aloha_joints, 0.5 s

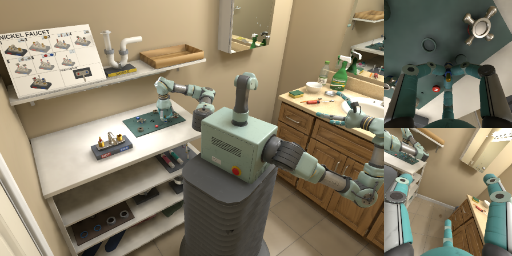R joints 41 46 19 117 -91 101 -133, 397 -250 293, 29 95 -9, 95 -30 -4, 142, tips 0 -82 147, 71 41 147, -71 41 147. L joints 81 31 78 113 -37 -138 57, 147 612 30, 0 0 -100, 84 -54 0, 13, tips 0 15 133, 12 -7 134, -12 -7 134. Torso joints 247. Base. Camera -793 -466 861, 63 56 -54, 66 -75 -1
[1.422, 0.534, 1.368, 1.979, -0.644, -2.401, 0.988, 0.09, 0.000, 0.015, 0.133, 0.012, -0.007, 0.134, -0.012, -0.007, 0.134, 0.723, 0.797, 0.335, 2.035, -1.582, 1.760, -2.325, 1.00, 0.000, -0.082, 0.147, 0.071, 0.041, 0.147, -0.071, 0.041, 0.147, 0.247, 0.000, 0.000, 0.000]

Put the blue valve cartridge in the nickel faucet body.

[1.451, 0.548, 1.334, 1.993, -0.657, -2.409, 0.990, 0.00, 0.000, 0.003, 0.123, -0.006, 0.003, 0.117, 0.006, 0.004, 0.117, 0.723, 0.797, 0.336, 2.036, -1.582, 1.760, -2.325, 1.00, 0.000, -0.082, 0.147, 0.071, 0.041, 0.147, -0.071, 0.041, 0.147, 0.247, 0.000, 0.000, 0.000]
